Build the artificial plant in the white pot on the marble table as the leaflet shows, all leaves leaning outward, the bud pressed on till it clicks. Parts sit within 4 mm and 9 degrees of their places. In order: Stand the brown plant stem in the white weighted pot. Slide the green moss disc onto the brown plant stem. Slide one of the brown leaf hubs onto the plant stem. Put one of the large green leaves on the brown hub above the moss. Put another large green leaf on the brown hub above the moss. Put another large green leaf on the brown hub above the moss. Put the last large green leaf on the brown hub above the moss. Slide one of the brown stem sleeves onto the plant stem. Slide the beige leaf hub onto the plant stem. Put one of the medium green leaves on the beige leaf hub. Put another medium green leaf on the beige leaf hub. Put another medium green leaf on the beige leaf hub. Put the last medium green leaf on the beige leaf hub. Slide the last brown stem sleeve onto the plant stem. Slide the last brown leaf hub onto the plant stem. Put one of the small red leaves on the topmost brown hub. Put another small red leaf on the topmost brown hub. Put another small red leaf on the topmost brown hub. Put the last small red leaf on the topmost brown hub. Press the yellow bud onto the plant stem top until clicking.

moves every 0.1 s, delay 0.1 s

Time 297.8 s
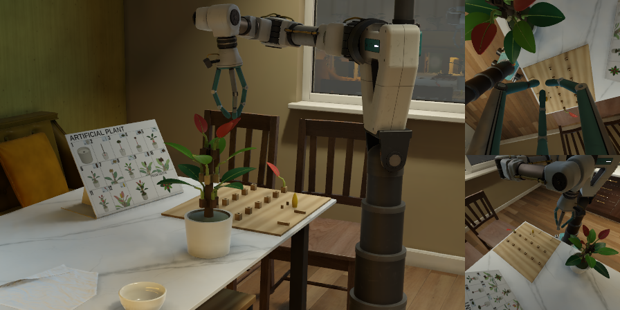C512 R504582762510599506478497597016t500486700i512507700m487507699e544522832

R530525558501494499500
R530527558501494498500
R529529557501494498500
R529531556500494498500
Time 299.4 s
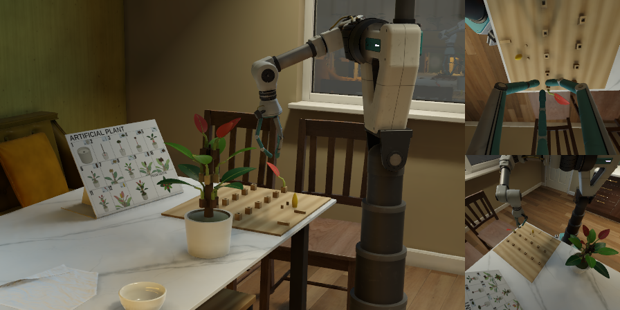C512 R540630836514599510452498588016t500486700i512507700m487507699e608520847

R522544543500495499500e500502500
R519539538500496499500e495503501
R515532528
R510524519501498500500
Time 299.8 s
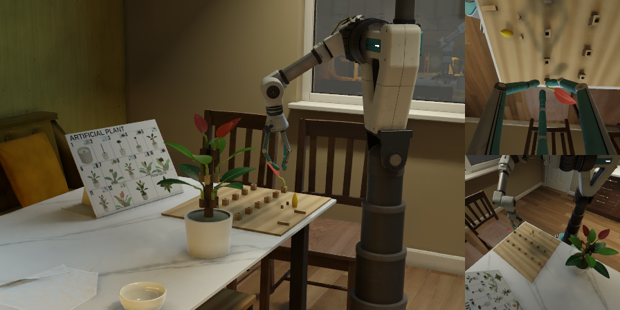C512 R548646852515598510447499585016t500486700i512507700m487507699e609521847

R506515510
hold
hold
hold
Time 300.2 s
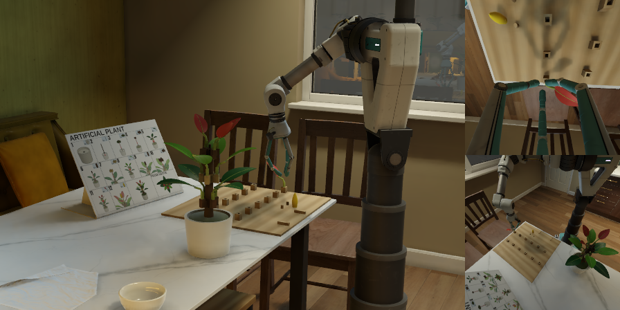C512 R549650855515598511446499584016t500486700i512507700m487507699e608521847

hold
hold
hold
R499498498
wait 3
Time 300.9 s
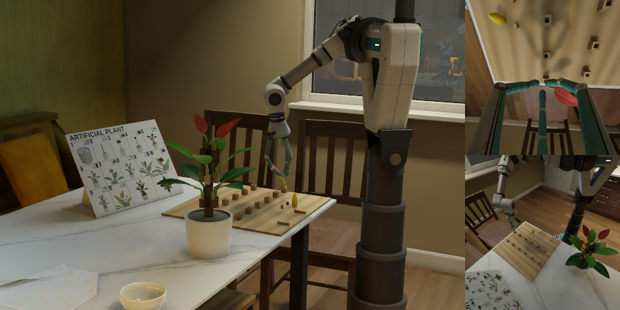C512 R549650854515598511446499584016t500486700i512507700m487507699e608521847

hold
R502506502
R503514506
R504520509
R503521510
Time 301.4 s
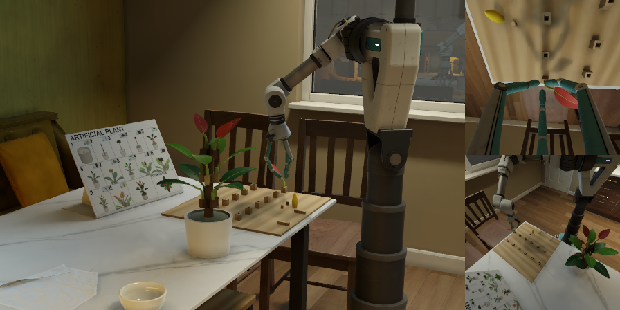C512 R549654856515598511446499584016t500486700i512507700m487507699e605522848

R501518508
R500515505
R500510503501500501500
R500505501
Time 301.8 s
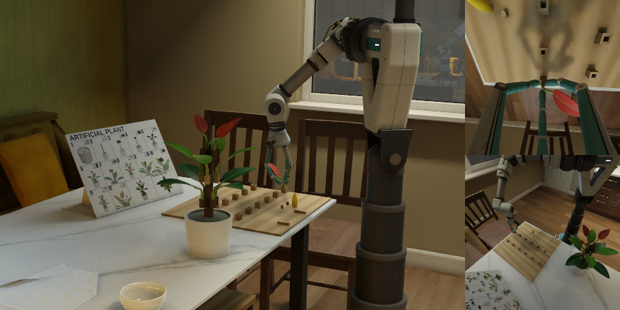C512 R550660859515598511446499584016t500486700i512507700m487507699e601523848

hold
R501499499500500500500
hold
Rt500506499i495497499m504498500
hold
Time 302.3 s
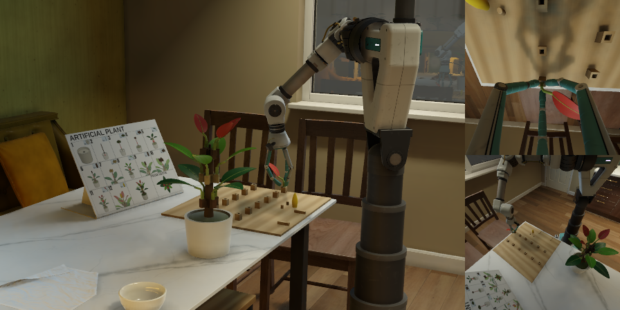C512 R549661859514598511446498584014t500487700i512506700m488507699e601523848

Rt500506500i495498500m504498500
Rt500499500i496498500m504498500
Rt500499500i496498500m500499500
Rt500502499i499499499m501499499
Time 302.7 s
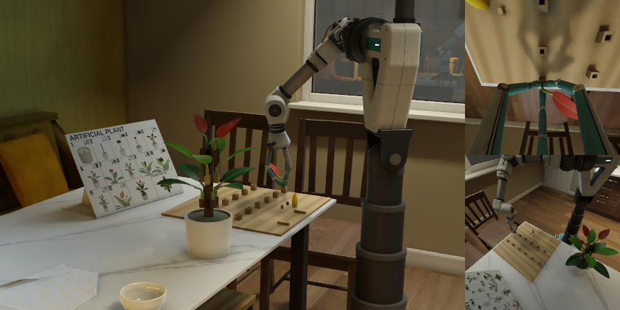C512 R549661859514598511446498584007t500489700i507504700m490505700e601523848

Rt500508498i494497497m506496497
Rt500510497i492496496m510495496
R501497498t500507498i493496497m508495497
R500495499t500504498i495497498m507496497e502503500
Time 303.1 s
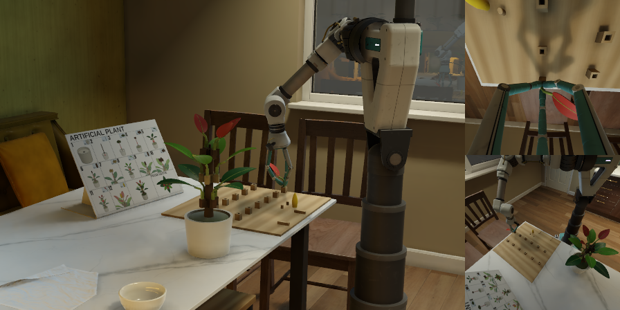C512 R549661859514598511446498584004t500492699i506503699m490506699e601523848

R500491499t500504499
R500488499
R501484499m507496498
R501482499
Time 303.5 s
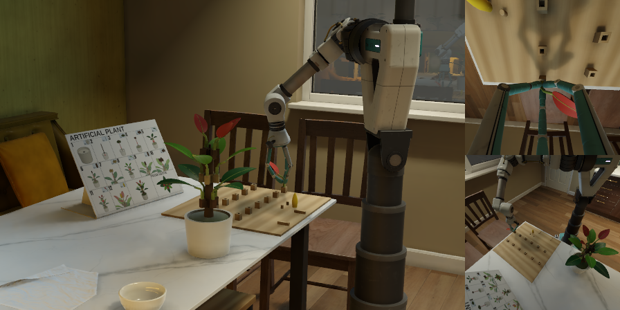C512 R549658859514598511446498584004t500492699i506503699m491506699e604523848

R501483499
R501485498
R501489498i495499499
hold
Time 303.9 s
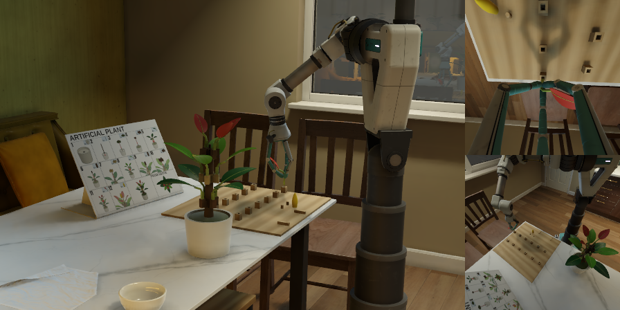C512 R550653859514598511446498584003t500492699i505502698m492506699e607521848

hold
R500498499
Ri496500499m505494498
hold
R500497498t500505498m506494497
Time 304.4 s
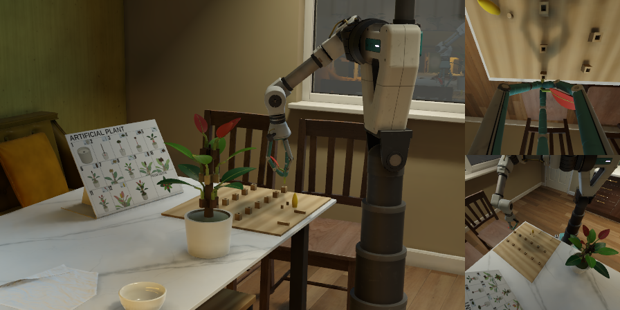C512 R550652859514598511446498584003t500492699i505503699m491506699e607521848

R498491494i496498498m507494497
R496482489
R493472480500498500500e509498499
R491463472500497500500e513499498
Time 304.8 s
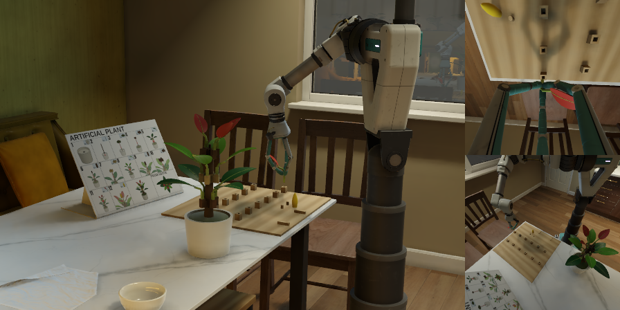C512 R549649857514598511446498584002t500493699i504503698m491505699e609520847

R487456464499495501500
R485453458499494501500
R483451455499494500500
R482451453499493500500t500506498i495497498m509494496
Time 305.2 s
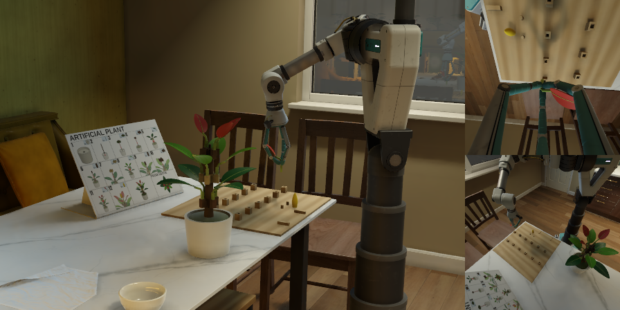C512 R544635845512599511441498581002t500493699i504503698m491505699e613519847

R482451452499493500500t500505498i497498499m508494496
R482452452499493501500e490504501
R482454451499493501500m507494497
R481455450499493501500i496498499
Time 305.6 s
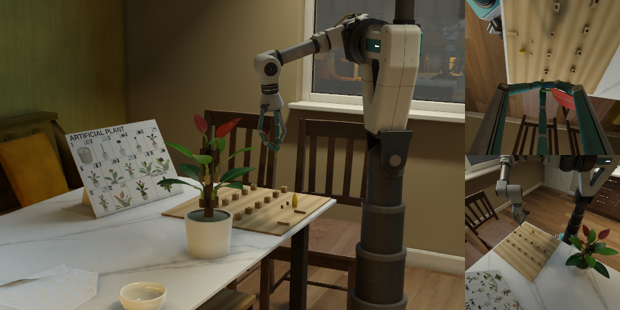C512 R538618829510599512435498576002t500493699i504503698m492505699e610519847

R481456449499493500500
R480457448499493500500
R479458447499493500500
R479459447499493500500
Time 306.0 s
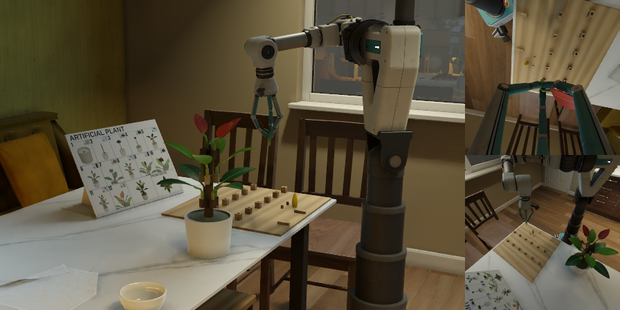C512 R531604812509599512428498570002t500493699i504503699m492505699e599521848

R479461446499493501500
R479462445499493501500
R479464444499493501500
R478465443499493501500e437500487
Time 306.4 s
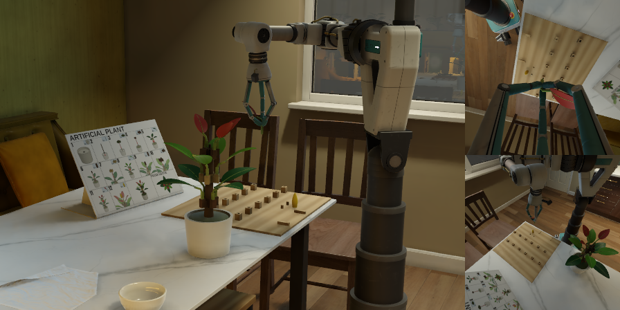C512 R524592796507599511423498564002t500493699i504503699m492505699e585523847

R478467442499493501500
R478469441499494501500
R478472441500494501500
R477473440500493501500
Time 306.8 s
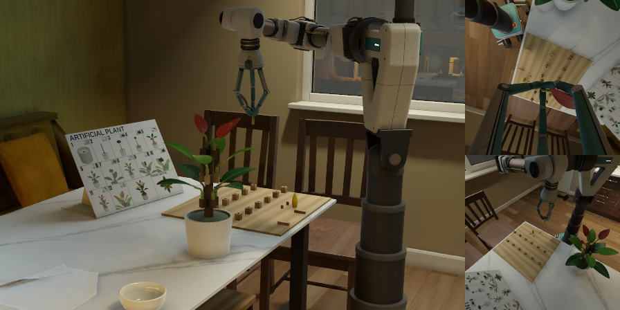C512 R515580775505599511418498557002t500493699i504503699m492505699e555524838

R476476439500493501500
R476478438499493501500
R476482437499493501500
R476484437499492501500
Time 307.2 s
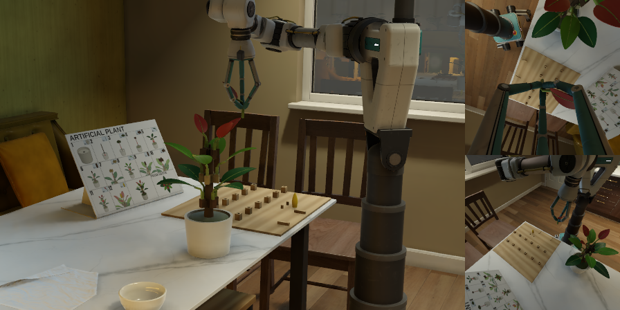C512 R507572754503599511414497550002t500493699i504503699m492505699e532523823

R475488437500492501500
R474491437500493501500
R474495437500493501500
R474498437499493502500
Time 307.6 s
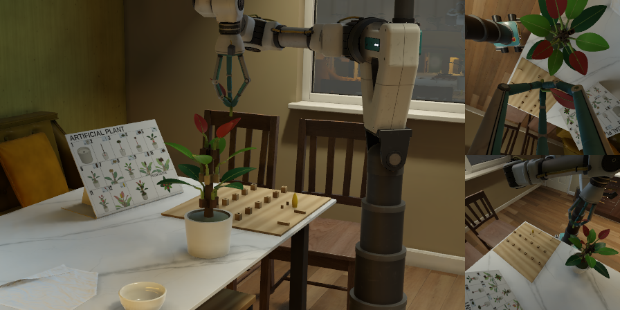C512 R497568733502599511410497543002t500493699i504503699m492505699e515522804

R474504438499492502500
R473509441499493502500
R474515448500494502500
R477519458500495502500t500506498m508493496
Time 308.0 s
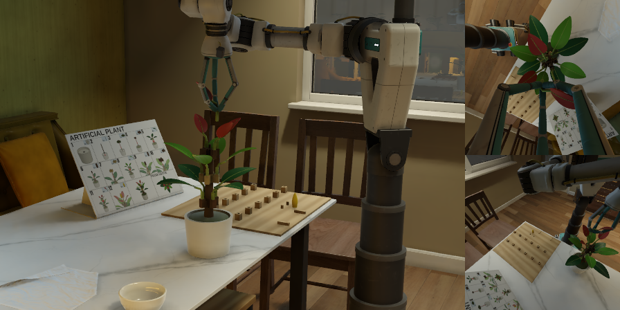C512 R488570712500599511406496535002t500493699i504503699m492505699e506522785

R483525475t500507498i495497498m509492496
R489528491499498501500t500505498i497498499m507493497
R494528504
R497524509m507494497
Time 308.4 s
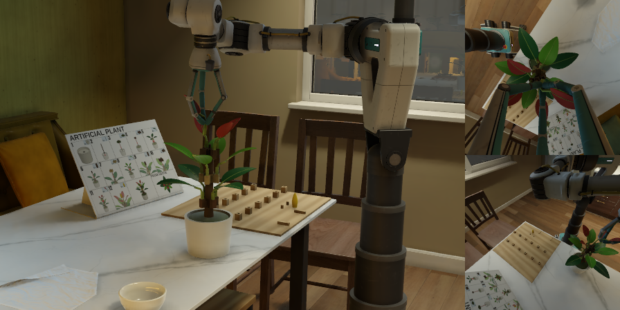C512 R482577704499599511405495531002t500493699i504503699m492505699e504524780

R499516508
R501508504
hold
R502500499
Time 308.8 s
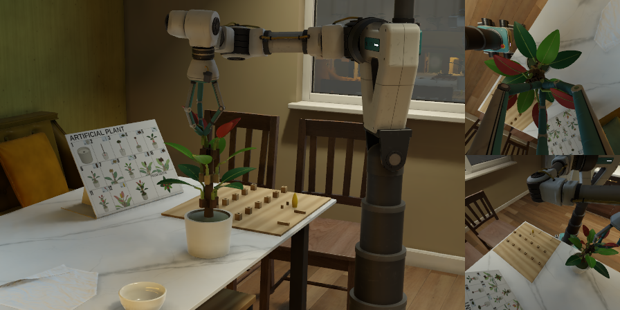C512 R481585707498599510405495531002t500492699i504503699m492505699e505528783

hold
hold
R501499499
hold
R502499499
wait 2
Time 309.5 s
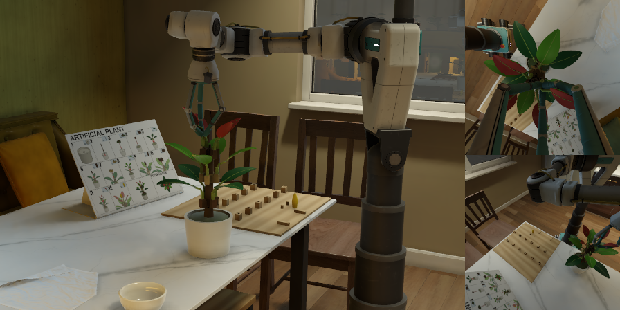C512 R481585707498599510405495531002t500492699i504503699m492505699e505528783

hold
R502499500
R503501500500499501500
R504503501500497502500e502497506
R504505500e503495509
R503505500500498502500e502493506
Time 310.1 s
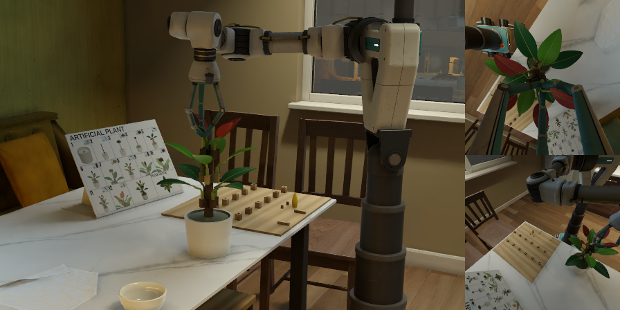C512 R481586707497599510405494529002t500492699i504503699m492505699e506527784

R502506499e502494506
R501507499
R501506498
R501506499
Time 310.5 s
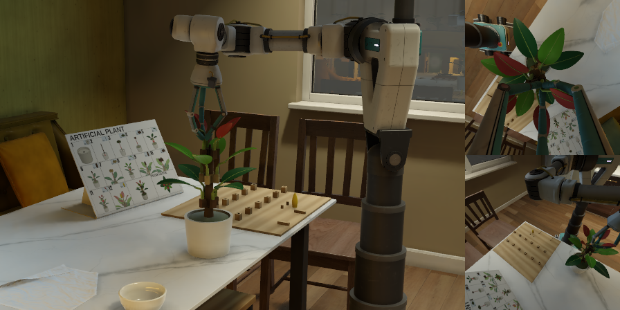C512 R482588707495599510404493528002t500493699i504503699m492505699e506526785

R501506498
R501505499
R501505498
R501506499
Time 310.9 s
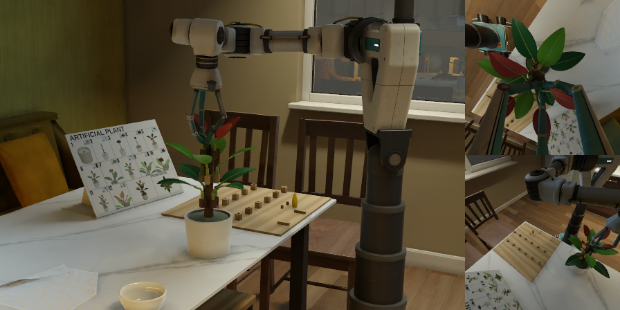C512 R482590707495599510404493528002t500493699i504503699m492505699e506527785

R501505499
R501503499
hold
hold
